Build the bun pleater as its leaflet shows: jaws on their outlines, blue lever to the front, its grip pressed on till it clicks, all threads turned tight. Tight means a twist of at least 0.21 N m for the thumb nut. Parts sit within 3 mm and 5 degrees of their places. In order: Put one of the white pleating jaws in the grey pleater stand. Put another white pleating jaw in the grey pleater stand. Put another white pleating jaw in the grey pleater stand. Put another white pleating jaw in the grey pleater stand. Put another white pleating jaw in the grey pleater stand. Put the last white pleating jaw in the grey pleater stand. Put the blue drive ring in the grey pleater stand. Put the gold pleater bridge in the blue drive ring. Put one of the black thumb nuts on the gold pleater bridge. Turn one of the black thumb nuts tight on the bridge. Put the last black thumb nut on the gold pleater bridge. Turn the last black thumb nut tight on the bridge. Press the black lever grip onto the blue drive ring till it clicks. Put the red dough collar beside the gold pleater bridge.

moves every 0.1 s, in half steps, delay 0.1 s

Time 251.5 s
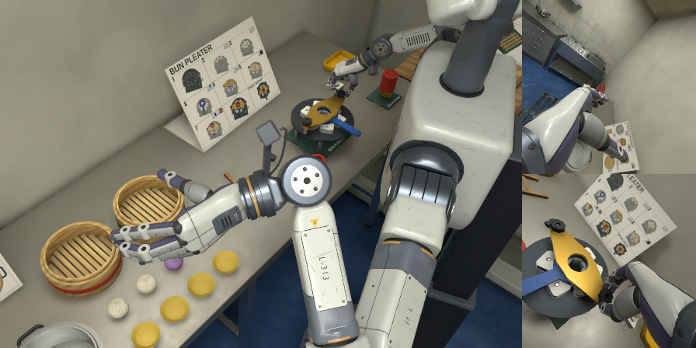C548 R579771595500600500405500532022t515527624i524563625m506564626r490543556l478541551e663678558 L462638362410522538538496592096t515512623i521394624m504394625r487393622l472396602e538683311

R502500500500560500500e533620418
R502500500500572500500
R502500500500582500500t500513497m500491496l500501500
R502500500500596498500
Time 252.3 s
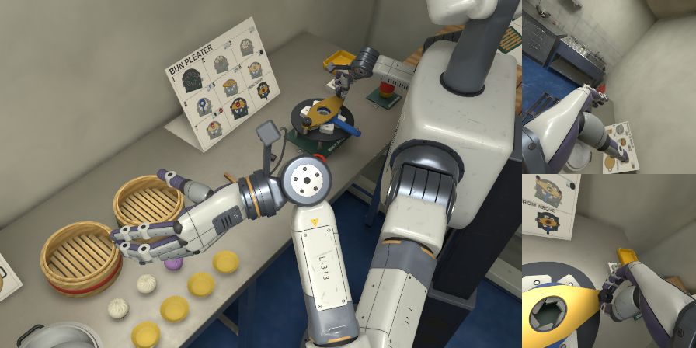C548 R579771595499600500495500600022t515527624i524563625m506564625r490543556l478542551e657723530 L462638362410522538538496592096t515512623i521394624m504394625r487393622l472396602e538683311

R500500498500524498500t500509498i499496499m500494498
R502500498500498498500t500502500i500499500m500498500
R502500498500482500500t501499500i500502500m500501500
R502500500498446498500t501497500i500503500m500503500e558456516
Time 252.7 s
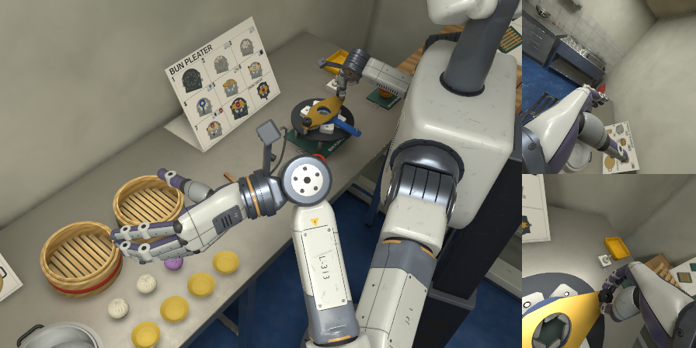C548 R580771595500600501512499599023t515526624i524564625m506565626r490543556l478542551e648730527 L462638362410522538538496592096t515512623i521394624m504394625r487393622l472396602e538683311

R500500500498410498500t500495500i500506500m500506500
R500500500500390500500t499495500i500507500m500507500r500500503l500500503
R500500500500388502500t499497500i500505500m500504500r500499504l501498505e578372563
R500498500500402502500t499500500r500498507l501497506
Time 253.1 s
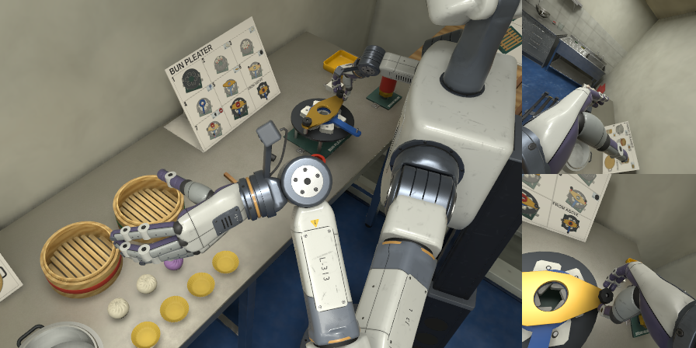C548 R580772595501600500452500588034t515521624i524570625m506571626r490543557l478542552e662717533 L462638362410521538538496592096t515512623i521394624m504394625r487393622l472396602e538683311

R498498500500416502500t500501500r500499504l500498503
R498498500500424502500r500500503l500500502
R498498502500432502500r500500502l500500502e485408564
R497498504500440502500e483470529
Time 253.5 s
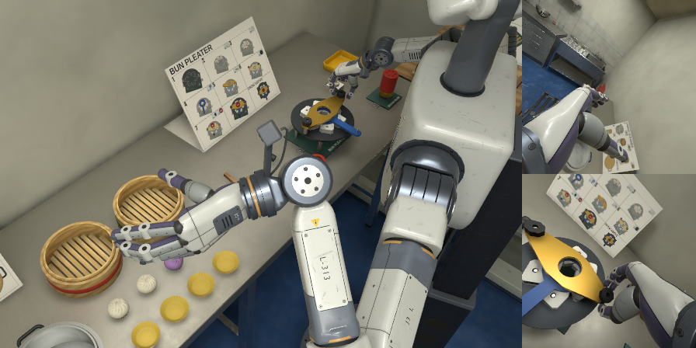C548 R580772595501600500411501546035t515522624i524571625m506571626r490542563l478540557e668691549 L462638362410521538538496592096t515512623i521394624m504394625r487393622l472396602e538683311

R500498502500444502500r500500502e488526500
R500500500500440500500r500499501l501500501e486556487
R500500498500426500500r500499501e471568493
R498500500500410500500r500499501
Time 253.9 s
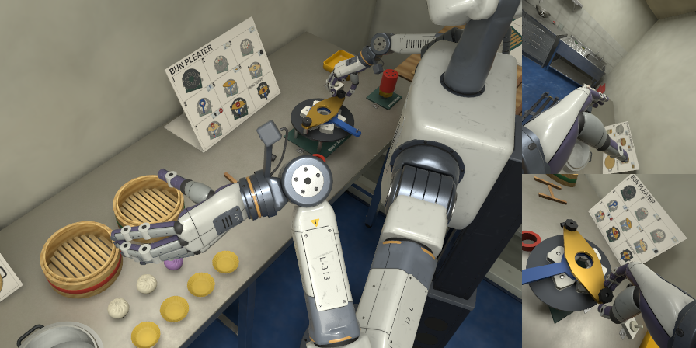C548 R580772595501600500400501506035t515522624i524571625m506571626r490541565l479539559e665692551 L463638362410522538538496592096t515512623i521394624m504394625r487393622l472396602e538683311

R498500500500398500500
R498500502500390500500
R500500502500388500500
R502498502500388500500
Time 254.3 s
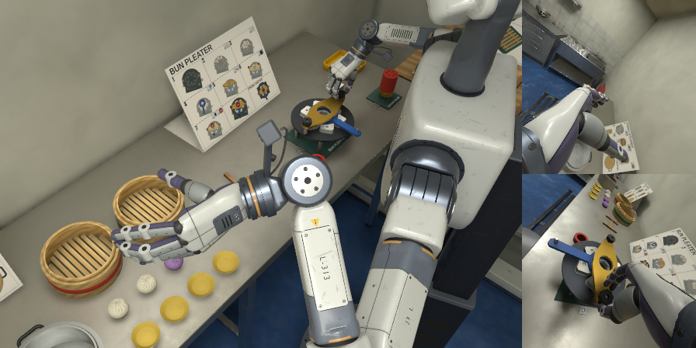C548 R579772594499600500422500438035t515522624i524571625m506571626r490540566l479540559e653697558 L462638362410522538538496592096t515512623i521394624m504394625r487393622l472396602e538683311

R504498501500390498500
R504500501501390496500
R504500501503390496500e420506524
R504500503502388498500
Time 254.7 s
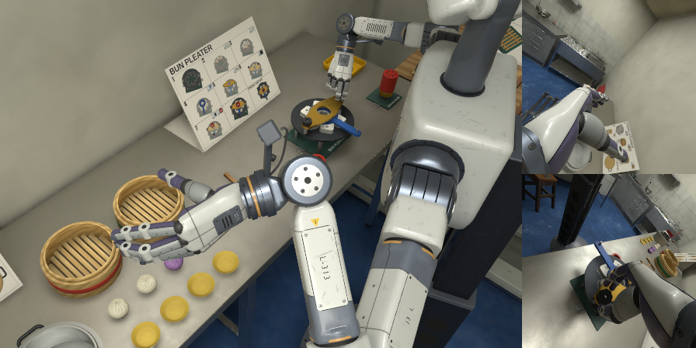C548 R579771594499600500488500401035t515522624i524571625m506571626r490540566l479540559e635698566 L462638362410522538538496592096t515512623i521394624m504394625r487393622l472396602e538683311

R504500503502388498500
R502500502501388496500t500503500i500498500m500497500e459488513
R502500502501416496500t500505500i500495500m500494500
R504500503500456498500t500505500
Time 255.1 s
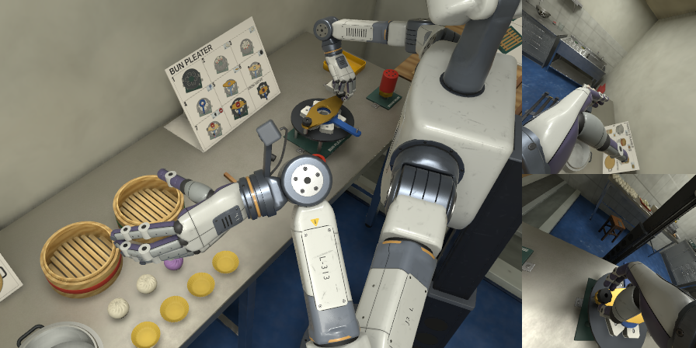C548 R579771595499600500561500421032t515523624i524570625m506570626r490540566l479540559e624698569 L462638362410522538538496592096t515512623i521394624m504394625r487393622l472396602e538683311

R502502500500486500500t500505500i500495500m500494500e497492504
R502502500502496500500t500499500i500495500m500494500
Rt500499500i500495500m500497500
Ri500497500m500499499
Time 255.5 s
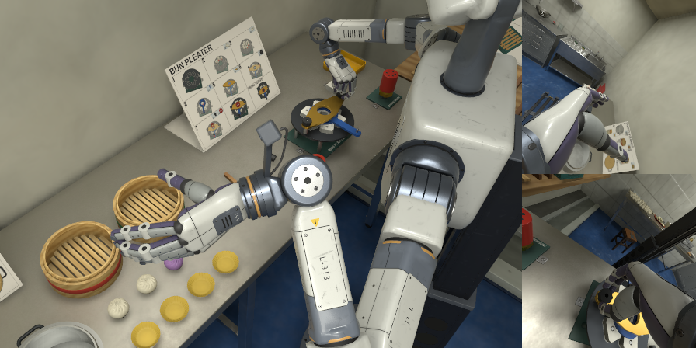C548 R580771595500600500570500429024t515525625i524565626m506564626r490540566l479540559e622696570 L463638362410522538538496592096t515512623i521394624m504394625r487393622l472396602e538683311

Rt501508498i499499499m500497498
R500502502500514500500t501514497i499498499m500495498r500500498l500500498
R500502502500552500500i499497499r500500497
R500500500500588500500m500494498l500500497
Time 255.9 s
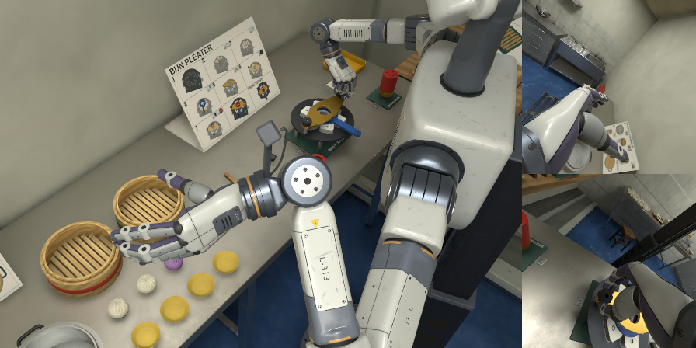C548 R580771595500600500565501424023t515526624i524564625m506564626r490540565l479540558e623696570 L462638362410522538538496592096t515512623i521394624m504394625r487393622l472396602e538683311

R500500498500606500500i499495499r500500497
R500500498500608500500t501512497m500493497r500500497l501501498
R500500500500610502500t501514496i499494498m500492497l501501498
R500500500500596502500t502515496r500500497l500501498
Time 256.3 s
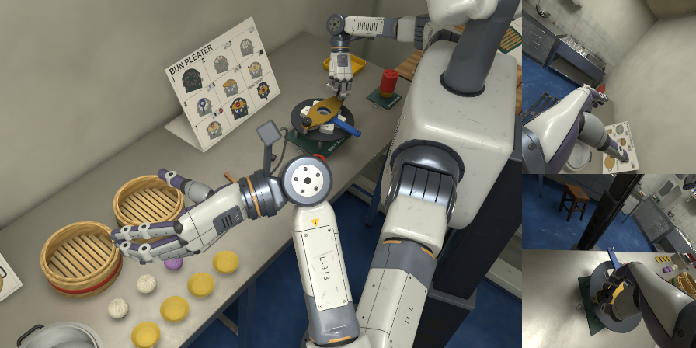C548 R580771595501600501497501400022t514527624i523564625m506564626r490540561l479540555e629695569 L462638362410522538538496592096t515512623i521394624m504394625r487393622l472396602e538683311

R500500500500558502500l500500498e538468501
Rr500501497l500500498
R500500500500504500500l500500498
R500500500500500500500t502512498i500496499m499493498l500501498
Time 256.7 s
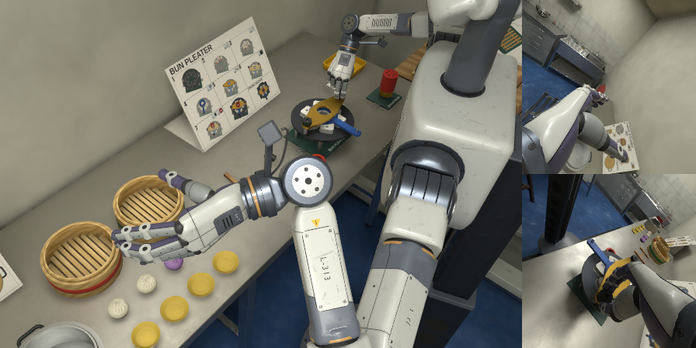C548 R579771595500600500462500407022t514527624i523563625m507564626r491541558l479541553e637689569 L463638362410521538538496592096t515512623i521394624m504394625r487393622l472396602e538683311

R500500500500500500500t502511498r499501499
R500500500500518500500t503517495i499493498m499491496
R500500500500546500500t503521494i498492498m500489496r499501499e526460503
R500500500500562500500t503522493i498491497m500489495r500501499
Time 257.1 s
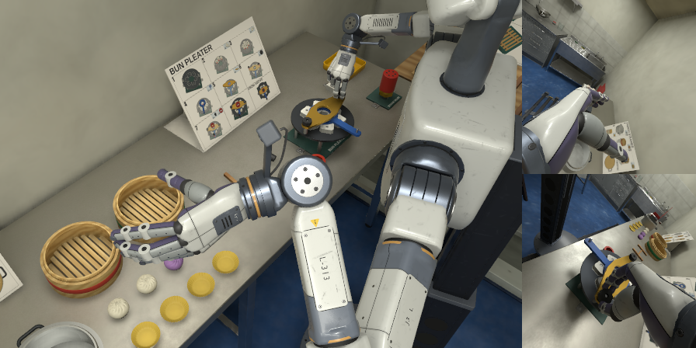C548 R579771595500600500454500411021t515527624i524563625m506564626r490542557l478541551e638688569 L462638362410522538538496592096t515512623i521394624m504394625r487393622l472396602e538683311

R500500500500562500500t503525492i498490497m500487495
R500500498500556502500t503527491i498488496m499486494e529458499
R498500498500550502500t503528490i498487496m499485494e539488485
R500502498500550500500i498488496e552516471
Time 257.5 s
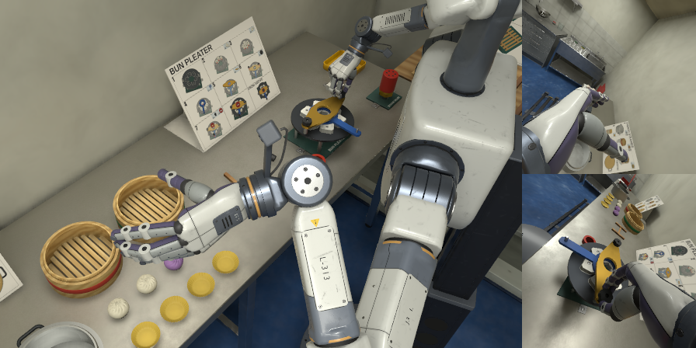C548 R579771595500600500422500438021t515527624i523563625m506563626r490542556l478541551e644677569 L462638362410522538538496592096t515512623i521394624m504394625r487393622l472396602e538683311

R500502500500566500500e567532455
R500500500500584500500e578542441
R500500500502584500500e569536441
R502500500502572500500
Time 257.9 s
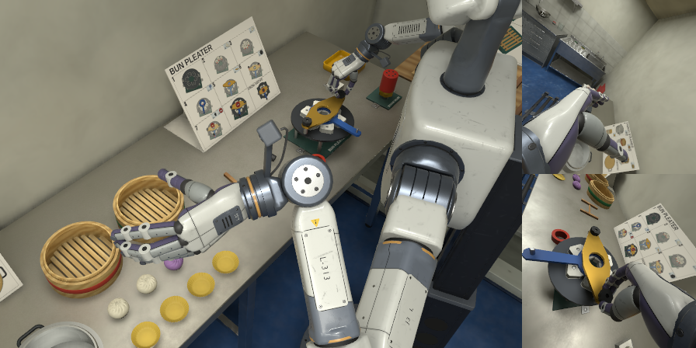C548 R579771595501600500402501482020t515528624i523563625m506563626r490543556l478541551e657682561 L463638362410522538538496592096t515512623i521394624m504394625r487393622l472396602e538683311

R502500502502564500500
R500502502500558500500e512466500
R500500500500554502500e514488492
R502500500500550502500t503521493i499492497m500489495r500501499e524532470
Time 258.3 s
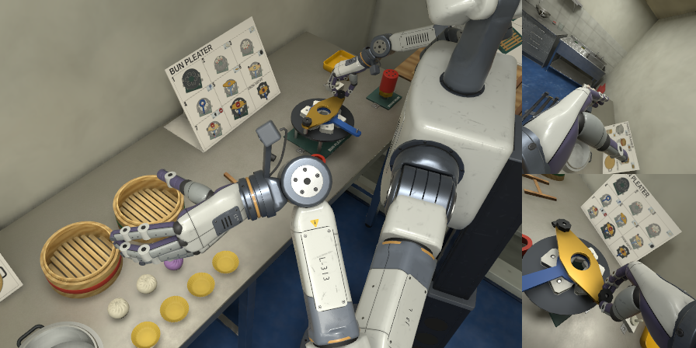C548 R579771595501600500403501526020t514528624i523563625m506564626r490542556l478541551e663680557 L462638361410522538538496592096t515512623i521394624m504394625r487393622l472396602e538683311

R502500500500548500500t504522493i499491497m499487494e530576444
R502500502500556500500t506526491i498489496m499484493e525624417
R502500502500572500500t507527490i498488496m499483492
R502500502502584500500
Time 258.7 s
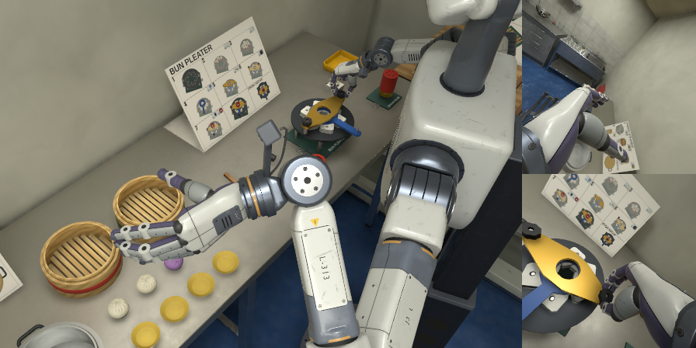C548 R579772595500600499420500559020t512528624i524563625m506565626r490543556l478541551e668693547 L462638362410522538538496592096t515512623i521394624m504394625r487393622l472396602e538683311

R502500502502582498500t509527490
R502500502500576500500
R504500503500570500500
R504498503500556498500t515527490
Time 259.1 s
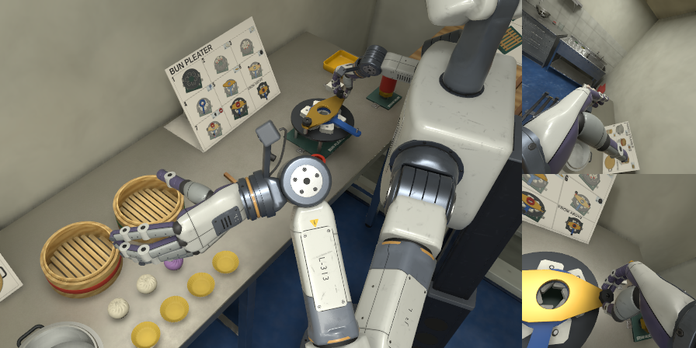C548 R579772595499600500463500593019t507529623i525561625m507565626r490543556l478541551e663717532 L462638361410522538538496592096t515512623i521394624m504394625r487393622l472396602e538683311

R504498503500530498500
R502498500t518527490
hold
Rt519527490i496488496
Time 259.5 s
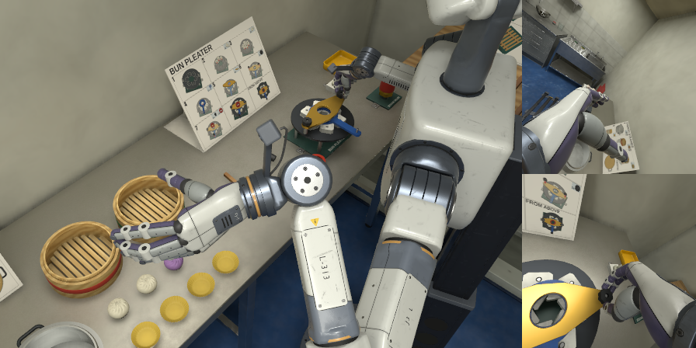C548 R580772595499600500480500598018t508530623i525562625m507563625r490543556l478541551e657724528 L462638362410522538538496592096t515512623i521394624m504394625r487393622l472396602e538683311

hold
hold
Rt520527489i497487495
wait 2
Rt512516496i498493498m499492497
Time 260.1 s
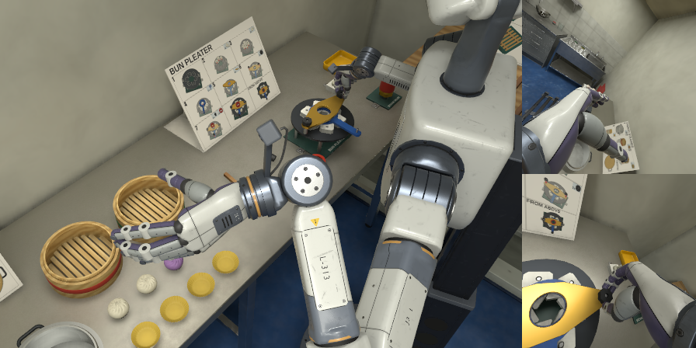C548 R580772595500600500480500598018t509529623i524563625m507563625r490543556l478541551e657724529 L463638362410522538538496592096t515512623i521394624m504394625r487393622l472396602e538683311

Rt501501500i500499500m500499500
Rt499498500i500502500m500502500
Rt500496500i500504500m500504500
Rt502492500i500509500m500509500r500499502l500499502
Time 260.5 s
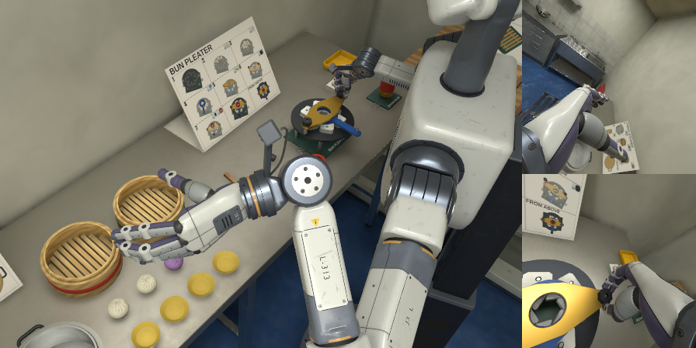C548 R580771595500600500480500598022t507527624i524564625m507565626r490543556l478541551e657724529 L462638362410522538538496592096t515512623i521394624m504394625r487393622l472396602e538683311

R500498498500502500500t506490501i499511500m500510500r500498504
Rt505493501i499507500m500507500r500497505l500498505
R500500500t504498501r500498506l500499503
Rt502501500r500500504
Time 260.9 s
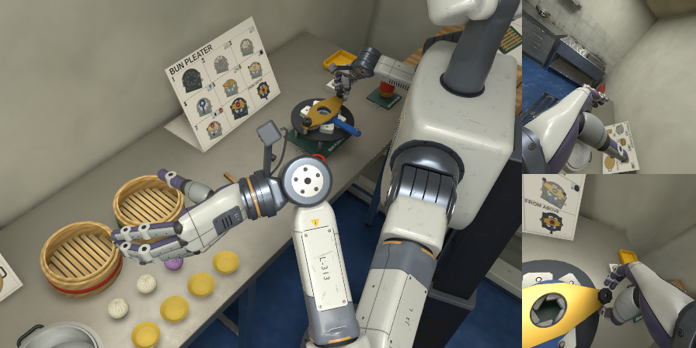C548 R580771595500600500481500598041t513518624i524574625m507574626r490541560l478540555e657724528 L462638362410522538538496592096t515512623i521394624m504394625r487393622l472396602e538683311

Rt502501500r500500502l501500502
R498486500500502498500r500500502
R496456497500504498500r500500502
R480436486501508494500t500498500i500502500m500502500l500500502
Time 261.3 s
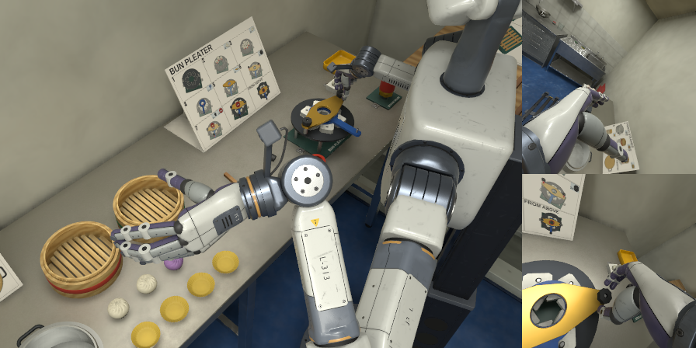C548 R579769595500600500482500598040t515519624i523574625m507574626r490540564l479539557e657724529 L462638362410522538538496592096t515512623i521394624m504394625r487393622l472396602e538683311

R453442465500514490500t500498500r500500502
R430464449500518486500l500500502
R417486441500522486500
R412504436500522486500e392534524
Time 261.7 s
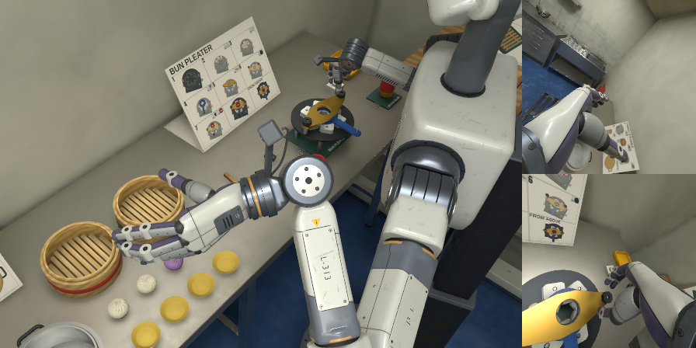C548 R570759587507600501492500600044t515518624i523576625m507576626r490540566l479539559e648727534 L463638362410522538538496592096t515512623i521394624m504394625r487393622l472396602e538683311

R412514436499522486500
R419514441499520486500
R433512452498516487500
R444510460499512492500
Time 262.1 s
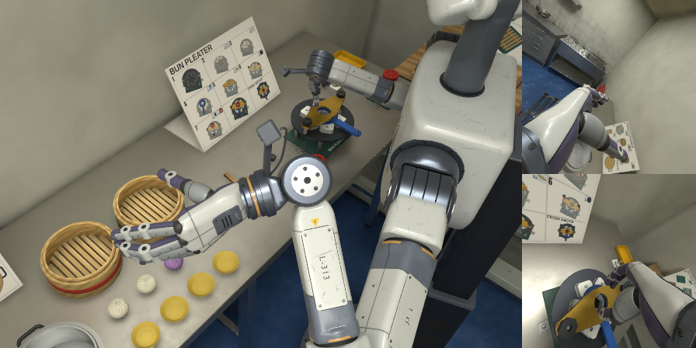C548 R553761575517599499508500600044t515517624i523576625m507576626r490540566l479539559e626734537 L462638362410522538538496592096t515512623i521394624m504394625r487393622l472396602e538683311

R450510463499512494500e414538438
R439512455497516491500e377554379
R425518442496520487500e355542358
R416522436497520485500e359512379
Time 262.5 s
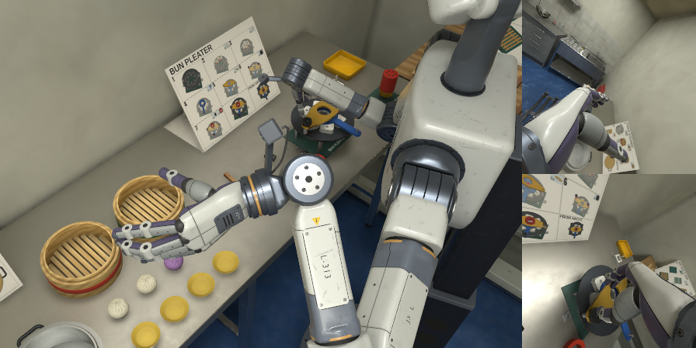C548 R542764566522597495518501598044t515517624i523576625m507576626r490540566l479539559e606741524 L463637362410522538538496592096t515512623i521394624m504394625r487393622l472396602e538683311

R416526436499520484500e374490407
R421540441497520485500e396478435
R430556449496520487500e413470464
R444574462496520487500e434470496
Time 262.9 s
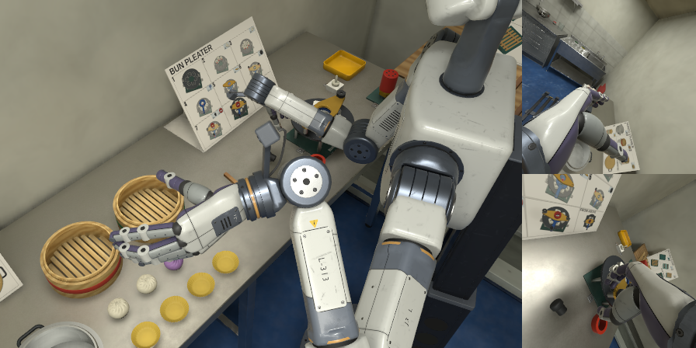C548 R525770553532594489532500595044t515517624i523576625m507576626r490540566l479539559e579741504 L462638361410522538538496592096t515512623i521394624m504394625r487393622l472396602e538683311

R455588470494520487500e445468523
R473590483494518489500e457470535
R487580494495516493500e464472530
R498550498497510495500
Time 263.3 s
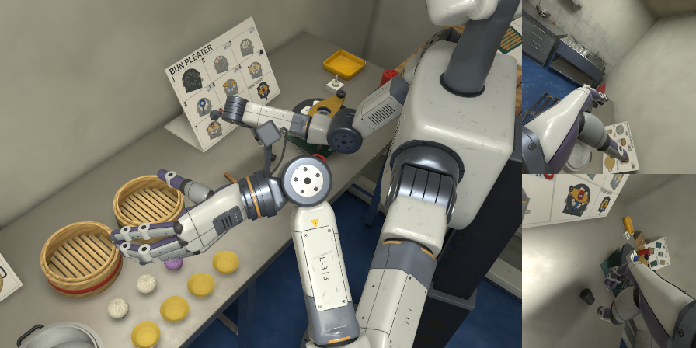C548 R517787547538590481545499589044t515517624i523576625m507576626r490540566l479539559e567734506 L462638362410522538538496592096t515512623i521394624m504394625r487393622l472396602e538683311

R502520500
hold
R500500500500500502500
hold
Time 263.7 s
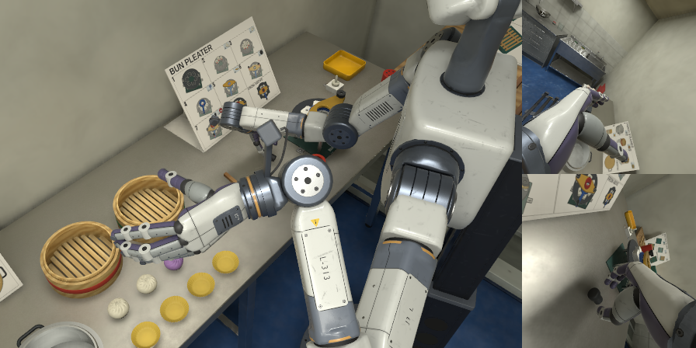C548 R517792547539590479548500588044t515517624i523576625m507576626r490540566l479539559e564732508 L463638362410522538538496592096t515512623i521394624m504394625r487393622l472396602e538683311

R500500500
hold
hold
hold
R500520500500502500500
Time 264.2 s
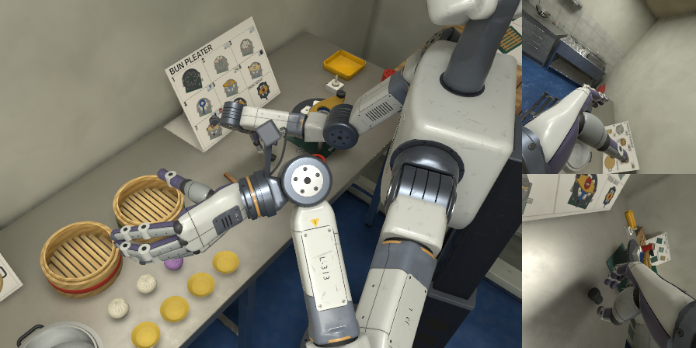C548 R517792547539590479548500588044t515517624i523576625m507576626r490540566l479539559e564732508 L462638362410522538538496592096t515512623i521394624m504394625r487393622l472396602e538683311

R500538502500504500500
R500540502500504500500
R498528502500504500500
R498514500
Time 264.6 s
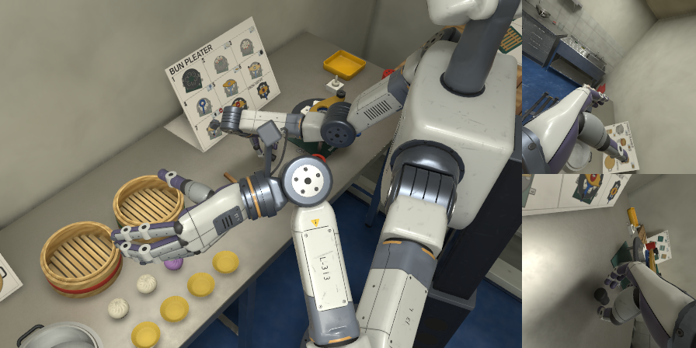C548 R517797547538590478549500587044t515517624i523576625m507576626r490540566l479539559e562730508 L462638362410522538538496592096t515512623i521394624m504394625r487393622l472396602e538683311

hold
hold
Rt500506500i500495500m500494500
hold
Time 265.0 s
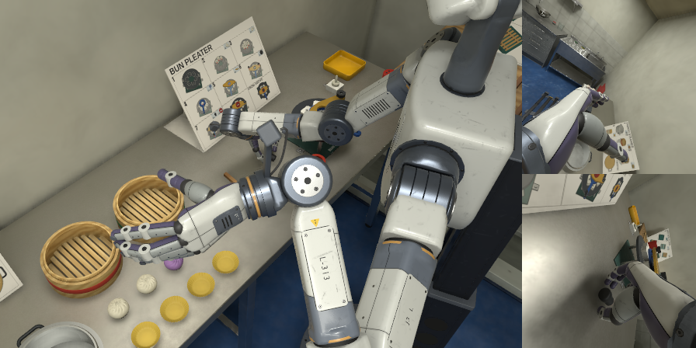C548 R517799547538590478550500586044t515517624i523576625m507576626r490540566l479539559e561729509 L462638362410522538538496592096t515512623i521394624m504394625r487393622l472396602e538683311

hold
Rt500505500i500495500m500494500
Rt500504500m500494500
Rt500504500i500495500m500494500
